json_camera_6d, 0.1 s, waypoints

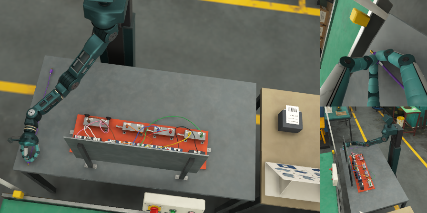R -704 286 1890, -11 96 26, 2 -26 97, 1, tips 0 0 148, 11 7 151, -12 7 151. Base. Camera 1927, 6 -38 -92
{"arm": {"position": [-0.704, 0.286, 1.890], "rotation": [-0.993, -0.113, -0.015, 0.015, -0.261, 0.965], "gripper": 0.001, "thumb": [0.000, 0.000, 0.148], "index": [0.011, 0.007, 0.151], "middle": [-0.012, 0.007, 0.151]}, "base": [0.000, 0.000, 0.000]}

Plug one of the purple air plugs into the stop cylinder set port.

{"arm": {"position": [-0.702, 0.275, 1.864], "rotation": [-0.993, -0.116, -0.024, 0.007, -0.255, 0.967], "gripper": 0.016, "thumb": [0.000, 0.015, 0.138], "index": [-0.015, -0.009, 0.130], "middle": [0.015, -0.008, 0.130]}, "base": [0.000, 0.000, -0.001]}
